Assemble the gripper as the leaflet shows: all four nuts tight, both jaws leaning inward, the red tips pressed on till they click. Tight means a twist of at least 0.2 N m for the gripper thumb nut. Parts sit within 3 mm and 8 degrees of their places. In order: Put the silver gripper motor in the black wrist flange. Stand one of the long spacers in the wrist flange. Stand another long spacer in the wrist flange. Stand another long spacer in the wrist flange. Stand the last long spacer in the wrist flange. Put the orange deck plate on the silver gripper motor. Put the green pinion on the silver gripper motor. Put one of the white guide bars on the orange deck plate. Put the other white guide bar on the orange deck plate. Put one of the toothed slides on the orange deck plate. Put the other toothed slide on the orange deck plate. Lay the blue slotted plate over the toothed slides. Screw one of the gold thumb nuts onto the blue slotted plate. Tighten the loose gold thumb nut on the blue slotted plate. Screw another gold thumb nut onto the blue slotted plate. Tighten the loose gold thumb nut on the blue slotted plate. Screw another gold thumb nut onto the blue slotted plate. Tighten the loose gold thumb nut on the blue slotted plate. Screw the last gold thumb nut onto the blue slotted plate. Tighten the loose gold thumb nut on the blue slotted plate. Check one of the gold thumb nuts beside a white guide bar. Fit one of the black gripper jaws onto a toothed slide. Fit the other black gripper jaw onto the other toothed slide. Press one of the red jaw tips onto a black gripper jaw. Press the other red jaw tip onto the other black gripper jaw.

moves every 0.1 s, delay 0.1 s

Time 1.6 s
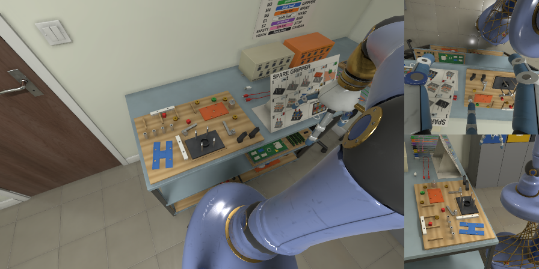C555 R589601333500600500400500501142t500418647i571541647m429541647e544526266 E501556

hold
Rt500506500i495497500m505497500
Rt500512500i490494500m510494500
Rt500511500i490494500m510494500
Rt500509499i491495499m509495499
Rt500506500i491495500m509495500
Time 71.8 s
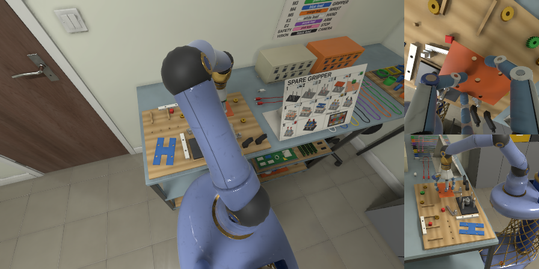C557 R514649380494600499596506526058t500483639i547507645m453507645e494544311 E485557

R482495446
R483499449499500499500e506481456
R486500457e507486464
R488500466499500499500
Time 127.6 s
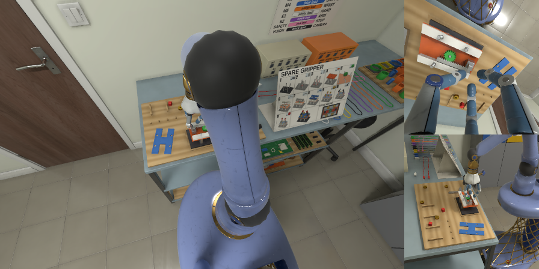C557 R491642360493600497402493483026t500479647i518511647m482511646e508532296 E485557

R508500502500520499500t500499500
R510499503500527500500e497500496
R513499504501533500500
R514500503500536499500
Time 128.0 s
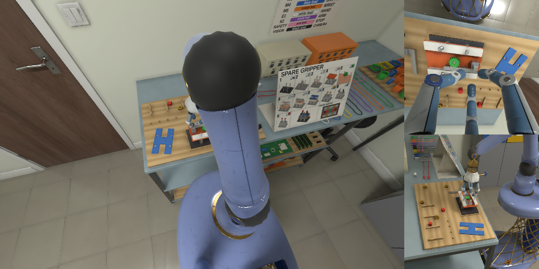C557 R496642361493600500403493523027t500478647i519511647m481511646e507532295 E485557

R514500503500537499500
R514500504500538499500
R514500504500538499500
R515500504500538499500e490502500
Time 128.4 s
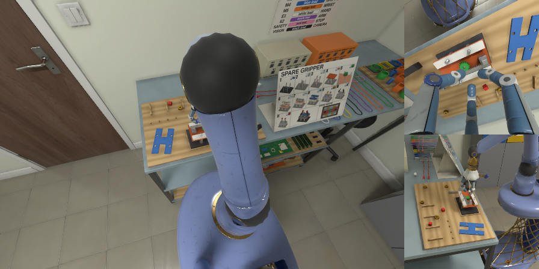C557 R502642363496600503430495572027t500478647i519511647m481511646e506532294 E485557

R515500504500538499500e488503500
R514500504500538500500e489504501
R514500504499538500500
R514500504499537499500
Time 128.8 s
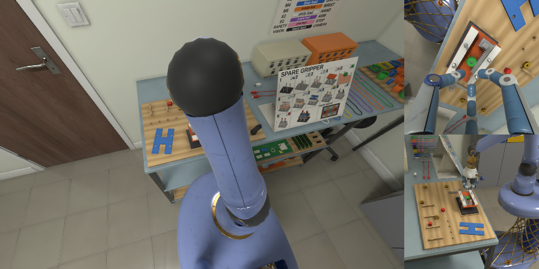C557 R508642365498600504481495598027t500478647i519511647m481511646e501534295 E485557

R515500504500538499500
R515500504500538500500
R514500504500538500500e483510506
R514500504499538500500e481512507
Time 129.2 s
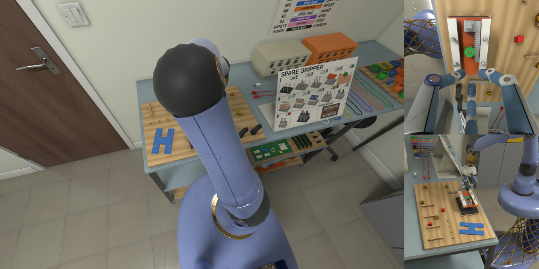C557 R515642367501600504539496592027t500478647i519511647m481511646e495537297 E485557

R514500504499537500500e483512509
R515500504500537500500e485512510
R514500504500537500500e486512510
R514500504500538500500e487513512
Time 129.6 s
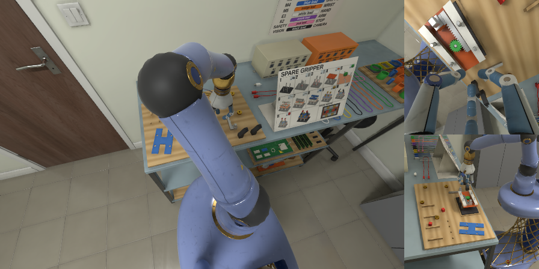C557 R521642368503600502583496556027t500478647i519511647m481511646e488543301 E485557

R515500504500537500500e488514513
R515499504500537500500e489515514
R514499504500538501500e490515515
R514500504500537501500
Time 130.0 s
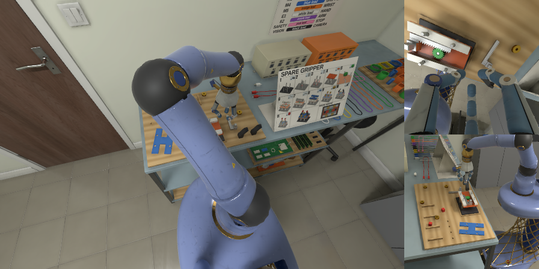C557 R528642370503600500600497501027t500478647i519511647m481511646e484549308 E485557

R515501504500538500500
R515501504500538500500
R515502504501537500500
R515507504501537500500e496518518
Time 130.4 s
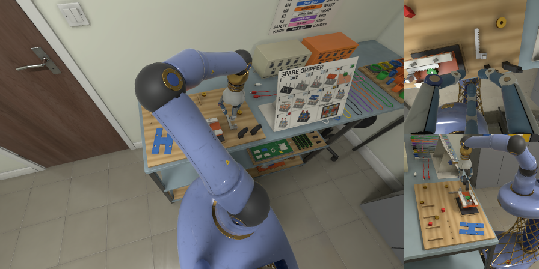C557 R534642372502600499584498446027t500478647i519511647m481511646e481555315 E485557

R515512504501538501500e496521520
R514519504501537501500
R513523503500535500500
R511523503500529500500
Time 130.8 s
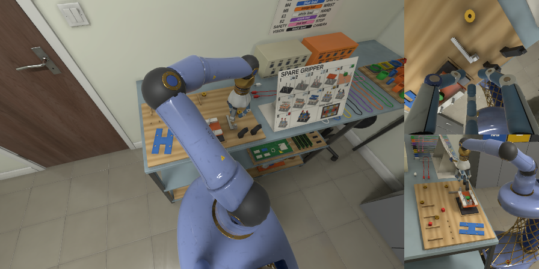C557 R541650374501600499542499409027t500478647i519511647m481511646e481565324 E485557

R509519502501522500500
R507512501501515500500
R504506501501509500500
R501503501
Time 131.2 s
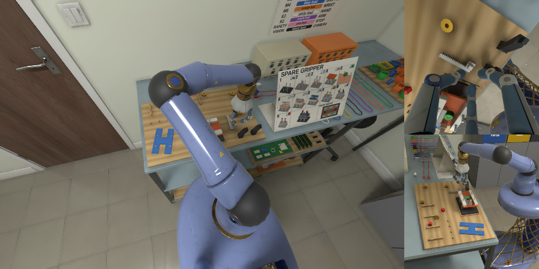C557 R544656374501600500518500402027t500478647i519511647m481511646e481569328 E485557

R500501500500502500500
hold
hold
R500506500
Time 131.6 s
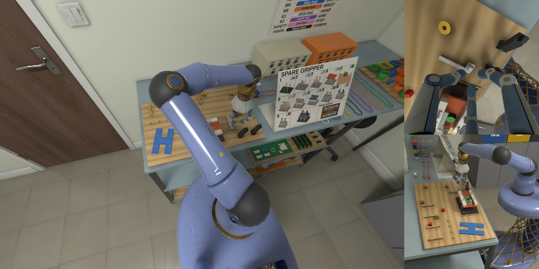C557 R544656374500600500516500401027t500478647i519511647m481511646e481569328 E485557

R499512500e497508503
R499516500
R499517500
R500517500
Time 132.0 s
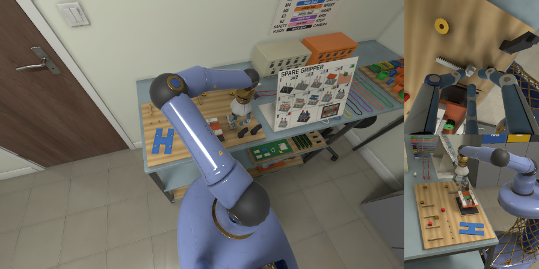C557 R543663374500600499516499401027t500478647i519511647m481511646e481573330 E485557

R501514500
R500510499
R500506500
R500503500
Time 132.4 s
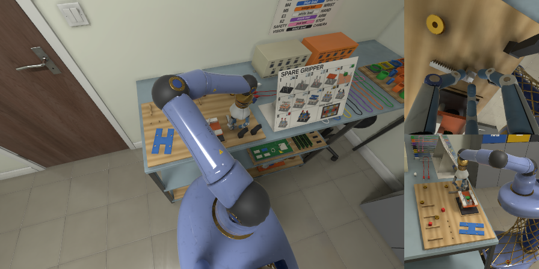C557 R543668374501600500516499401027t500478647i519511647m481511646e481575332 E485557

hold
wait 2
Rt500505500i495497500m504498500
hold
Rt500505500i495497500m504498500
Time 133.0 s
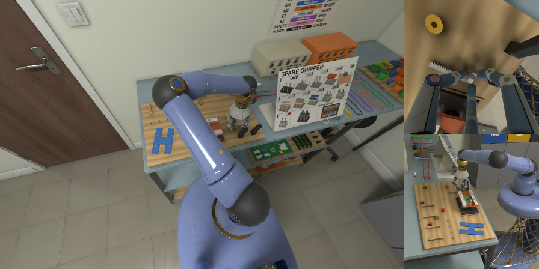C557 R543668374501600500516500401023t500481647i517510647m483510647e481575332 E485557

Rt500505500i495497500m504497500
Rt500505500i495497500m504497500
Rt500500499i495497500m504497500
Rt500499499i494496499m504497500
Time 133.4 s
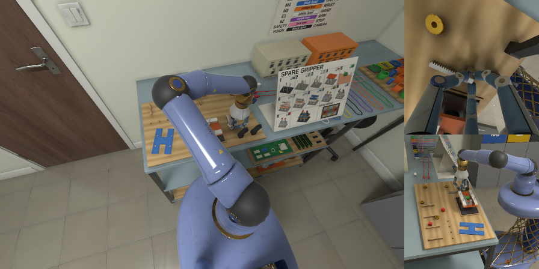C557 R544668374501600500516500401013t500485647i512507648m487507647e481575332 E485557

Rt500504498i495497497m503499498
Rt500510497i491495494m508496495
Rt500513495i486493491m513493492
R500498500t500513494i485491490m514492491
R500495500
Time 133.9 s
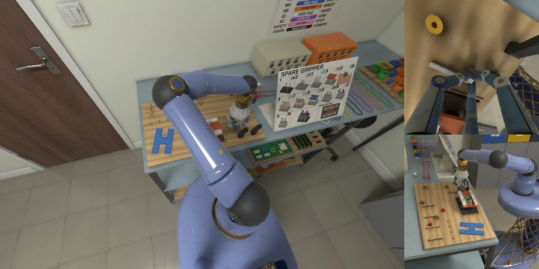C557 R544668374501600499516499401011t500486646i511507647m488507647e481575332 E485557

R500488500t500510496i487492492m512493493
R499480500501499500500t500508496i489493493m510494494
R498472499500495499500e497489490
R496468498500491500500t500509495i488492492m512493493e496487487
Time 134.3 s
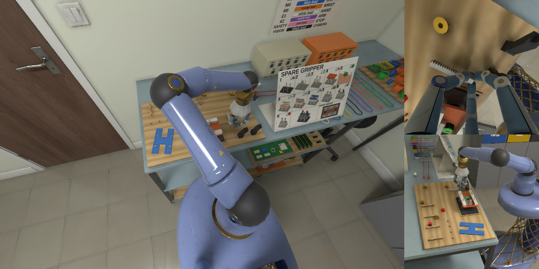C557 R543660374501600500519500402011t500486646i511508647m487507647e480571329 E485557

R492467498500485500500t500510495i486491492m513492492e498482484
R489468497499478500500t500511495i485490491m515492492
R485472496499471500500m515492491
R482480495499466499500
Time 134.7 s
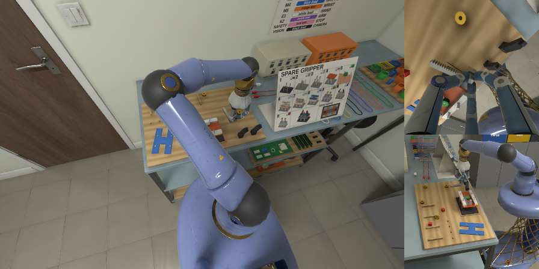C557 R538646373501600500550499413011t500487646i511507647m487507647e480562320 E485557

R481488494499464499500
R481494495498462499500e498486482
R481498495498462500500e499488484
R481500494499463500500e501487482
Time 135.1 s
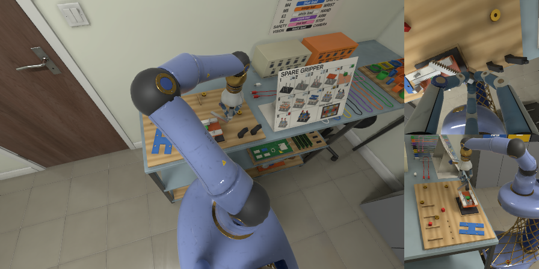C557 R530643371504600499589496454011t500487646i511507647m488507647e479555311 E485557

R481499494500464500500
R481499495500464500500
R483500495499468499500
R487501496499474499500
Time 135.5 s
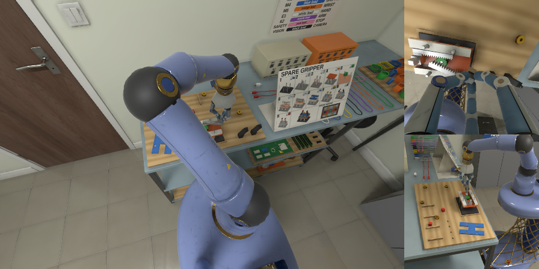C557 R522643368505600500600495505011t500487646i511507647m488507647e480549303 E485557

R491502497500481500500
R494502498500489501500
R497501499500495500500
R499501500500498500500
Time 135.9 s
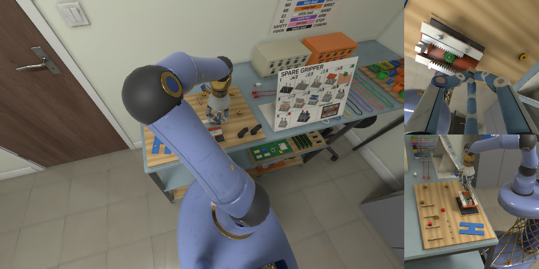C557 R519644367505600501597495525011t500487646i511507647m488507647e482547301 E485557

R500500500500499500500
hold
hold
hold
R500503500499499501500
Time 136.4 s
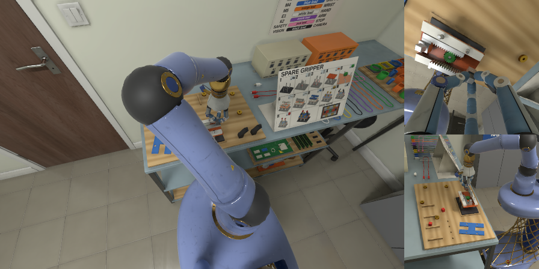C557 R519644367505600501596495526011t500487646i511507647m488507647e482547301 E485557

R500507500498498502500
R500510500
R501510500499499500500e496506507
R500508500
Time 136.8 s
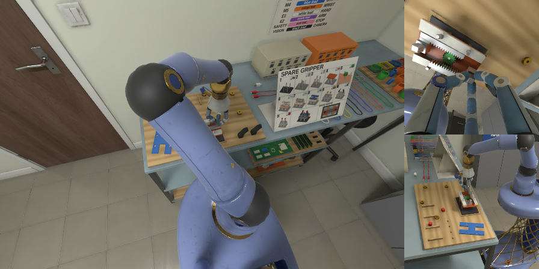C557 R519649367504600499596497528011t500487646i511507647m488507647e481549304 E485557

R500506500
R500506500
R500506500
R500505500
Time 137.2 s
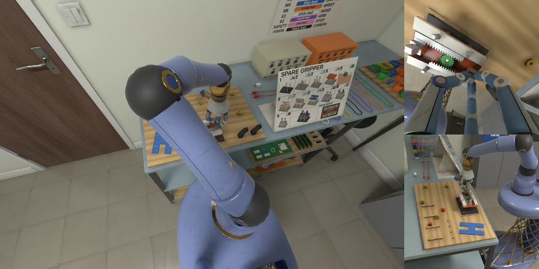C557 R519652367504600499596496528011t500487646i511507647m488507647e481550306 E485557

R500504499
hold
R500500500
hold
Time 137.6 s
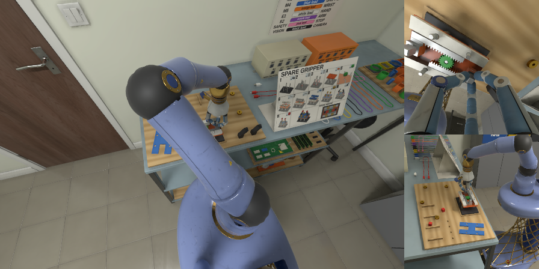C557 R519653367504600499596496528011t500487646i511508647m488507647e481550306 E485557

hold
Rt500506498i492495496m508496496
Rt500501500i499500500m500499500
Rt500499500i501500500m499500500
Rt500498500i502501500m498501500
Rt500498500i502501500m498501500
Rt500497500i503501500m497502500
Rt500496500i505502500m496502500
Ri504502499
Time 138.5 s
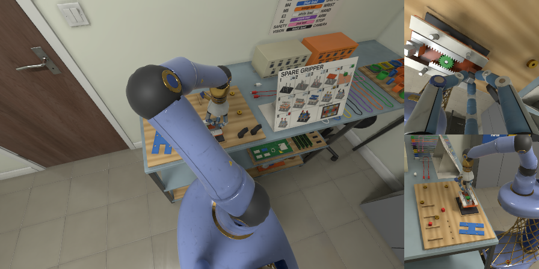C557 R519653367504600499596497528018t500483647i514509648m484509647e481550306 E485557

Ri503501499m499501499
Ri501500499
R500499500t500499500
R500496500
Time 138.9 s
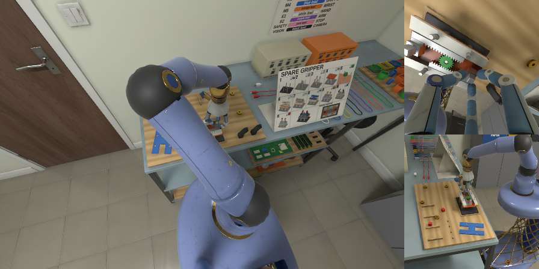C557 R519653367504600499596497528023t500481647i517510646m483510646e481550306 E485557

R500490500
R500485500
R500483500
R501482500
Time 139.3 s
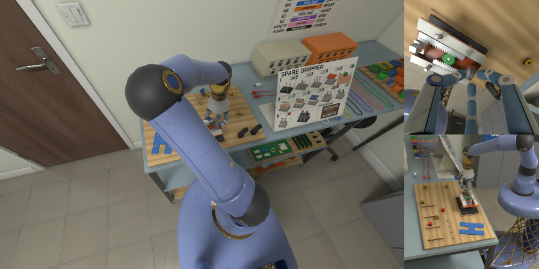C557 R519647367504600499596496528024t500480647i517510646m483510646e482548304 E485557

R500484500
R500489500
R500494500
hold
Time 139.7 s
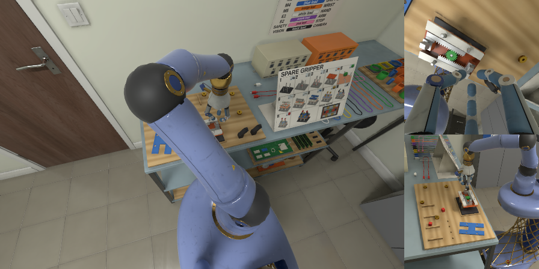C557 R519642367504600499596497528024t500480647i517510646m483510646e483546301 E485557

hold
hold
B503500500
B511500500
R500500501 B520500500
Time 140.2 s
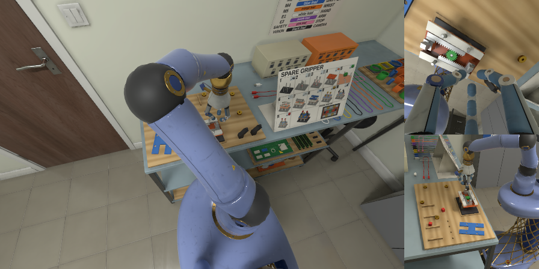C557 R519642368504600499596497528024t500480647i517510646m483510646e483546302 E485557

B524500500
B521500500
B513500500
hold
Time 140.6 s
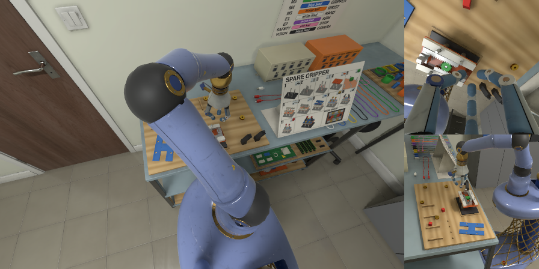C557 R519642367504600499596497528024t500480647i517510646m483510646e483546301 E485557

hold
hold
hold
R495497498t500497499i503502500m497501500
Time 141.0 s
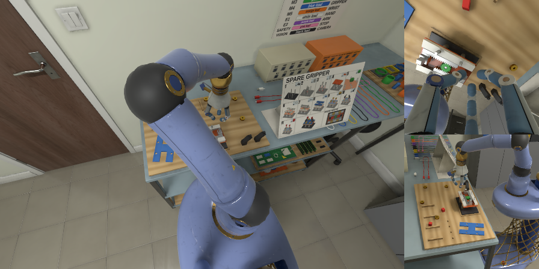C557 R519642367504600499596497528024t500480647i517510646m483510646e483546301 E485557

R489494496500501500500t500491499i508504500m492504500
R480495494500503500500t500486500i512507500m488507500
R470499491500504501500t500485500i513508500m487508500
R459502487500505501500
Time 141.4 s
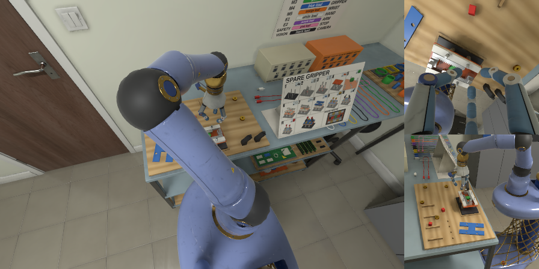C557 R510640365503600499597497525050t500466646i528516646m472516646e480546295 E485557

R451506484500507501500i505503500e480508473
R445512483500507501500e477513473
R443518482500507501500e478515475
R444523482500507501500e479517478
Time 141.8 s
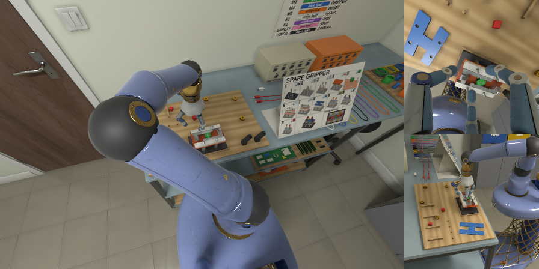C557 R487645357503600500599497514060t500461646i533519646m467519646e471551284 E485557

R445526482500507501500e479519480
R445527483500507502500e480520482
R447528483501507502500
R456525486501506502500
